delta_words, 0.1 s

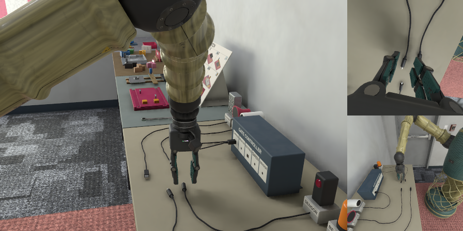R 27 496 795, 0 100 0, -100 0 -7, 38. Base. Camera 557, 0 37 93, 100 1 0

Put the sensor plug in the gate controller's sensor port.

R down 5 close 7 B500500500
